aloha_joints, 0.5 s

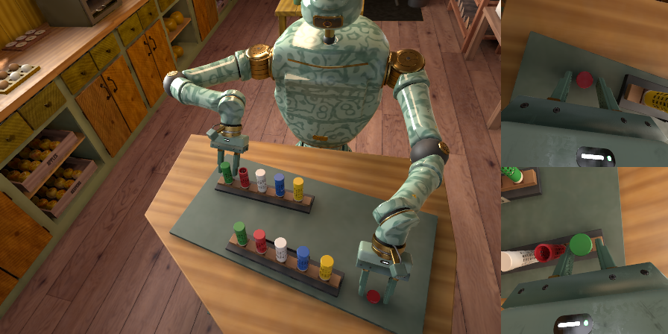R joints 101 61 -80 131 98 -106 -73, 511 -248 83, 50 -4 -87, -7 -100 0, 39. L joints 85 19 -50 55 71 -91 -132, 770 215 30, 50 -4 -87, -7 -100 0, 46. Torso joints 210. Base. Camera 1092 89 808, -62 -27 -74, -29 95 -11
[1.484, 0.326, -0.875, 0.957, 1.247, -1.593, -2.302, 0.42, 1.756, 1.065, -1.400, 2.293, 1.714, -1.856, -1.270, 0.36, 0.210, 0.000, 0.000, 0.000]

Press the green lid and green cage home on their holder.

[1.484, 0.326, -0.875, 0.957, 1.247, -1.593, -2.302, 0.42, 1.949, 0.958, -1.418, 2.020, 2.208, -2.049, -1.329, 0.36, 0.210, 0.000, 0.000, 0.000]
